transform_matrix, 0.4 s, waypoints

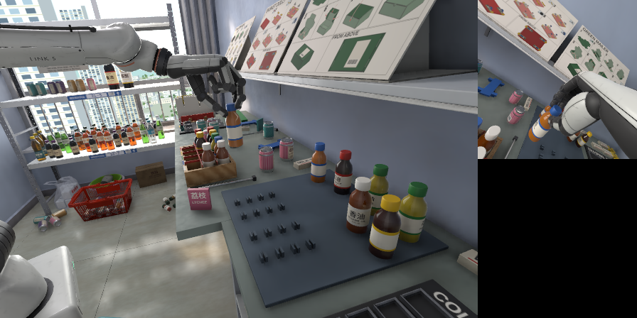R 681 -130 1105, 42 -20 -88, 80 -37 47, 21, tips 21 42 177, 33 84 178, 9 84 177, -14 61 80, -31 59 72. Base. Camera 291 -667 1219, 55 74 -39, 78 -63 -8
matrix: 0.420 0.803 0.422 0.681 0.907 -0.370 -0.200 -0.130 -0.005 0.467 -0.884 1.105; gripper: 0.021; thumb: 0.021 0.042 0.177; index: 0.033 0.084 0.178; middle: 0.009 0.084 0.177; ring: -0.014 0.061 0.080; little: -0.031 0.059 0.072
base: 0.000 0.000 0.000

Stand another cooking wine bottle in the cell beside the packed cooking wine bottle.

matrix: 0.447 0.799 0.403 0.670 0.894 -0.400 -0.200 0.036 0.001 0.450 -0.893 1.112; gripper: 0.006; thumb: 0.022 0.060 0.172; index: 0.032 0.076 0.175; middle: 0.008 0.077 0.174; ring: -0.015 0.061 0.080; little: -0.030 0.059 0.073
